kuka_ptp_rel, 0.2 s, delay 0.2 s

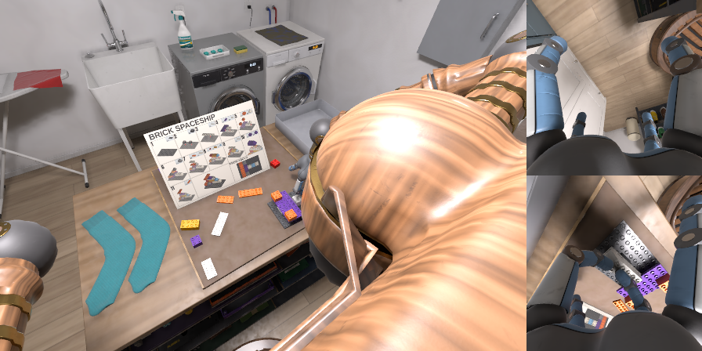R joints 104 104 -129 124 78 -51 -50, 319 -615 929, 0 -1 -100, 35 94 -1, 13, tips 0 -16 164, 134 0 168, 0 17 163, -130 0 170. L joints -28 76 87 116 -79 -98 4, 554 476 1067, 0 0 -100, 0 -100 0, 195, tips 0 110 179, 110 0 179, 0 -110 179, -110 0 179. Torso joints 423. Base. Head -50 48. Camera 86 -63 1665, 43 -50 -75, -76 -65 0

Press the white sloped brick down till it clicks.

R: PTP_REL {A1 0.32, A2 0.82, A3 0.68, A4 0.57, A5 0.94, A6 -0.21, A7 -0.56}
R: GRIP(13.3)
R: SET_index({index_x 1.2, index_y 0.0, index_z -1.5})
R: SET_middle({middle_x 0.0, middle_y -2.1, middle_z -0.5})
R: SET_ring({ring_x -2.3, ring_y 0.0, ring_z -2.5})
